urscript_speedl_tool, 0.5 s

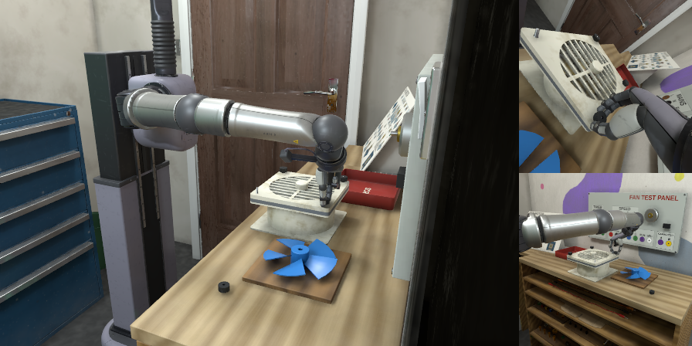R 149 353 842, 0 100 0, 29 0 96, 17, tips 13 24 105, 20 54 105, 5 54 105, -9 36 47. Base. Camera 463, 0 33 94, 100 0 0

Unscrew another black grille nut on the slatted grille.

speedl(in_tool([-0.001, 0.000, -0.001, 0.01, -0.01, 1.77]), a=5)
rq_move(173)
set_thumb([-0.001, -0.009, 0.001])
set_index([0.000, 0.009, 0.000])
set_middle([0.000, 0.008, 0.000])
set_ring([0.000, 0.000, 0.000])
set_base([0.000, 0.000, 0.000])
